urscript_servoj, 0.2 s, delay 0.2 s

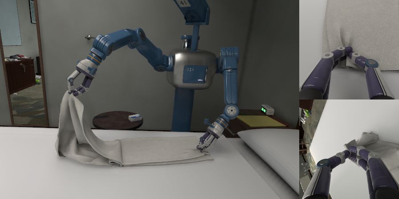R joints 131 32 48 -48 -52 -149, 678 -639 891, 29 -51 -81, -68 49 -55, 0, tips 0 -6 143, 12 7 145, -12 7 145. L joints 112 -19 82 90 -38 -57, 605 -49 609, 19 -62 -76, -98 -12 -14, 0, tips 0 3 145, 12 0 145, -12 -12 147. Torso joints 508. Camera 1496 -356 1101, -96 4 -27, 3 100 5
servoj([2.2806, 0.5569, 0.8344, -0.8365, -0.9090, -2.6036]) # right
rq_move(255) # right
set_thumb([0.000, -0.006, 0.143]) # right
set_index([0.012, 0.007, 0.145]) # right
set_middle([-0.012, 0.007, 0.145]) # right
servoj([1.9619, -0.3295, 1.4342, 1.5683, -0.6705, -0.9898]) # left
rq_move(255) # left
set_thumb([0.000, 0.003, 0.145]) # left
set_index([0.012, 0.000, 0.145]) # left
set_middle([-0.012, -0.012, 0.147]) # left
set_torso([0.508])

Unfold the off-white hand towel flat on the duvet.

servoj([2.2823, 0.5573, 0.8364, -0.8384, -0.9085, -2.6025]) # right
set_thumb([0.000, 0.012, 0.133]) # right
set_index([0.012, -0.008, 0.138]) # right
set_middle([-0.012, -0.007, 0.138]) # right
servoj([1.9994, -0.3325, 1.4578, 1.5577, -0.6829, -0.9696]) # left
set_thumb([0.000, -0.019, 0.130]) # left
set_index([0.012, 0.014, 0.137]) # left
set_middle([-0.012, 0.011, 0.137]) # left
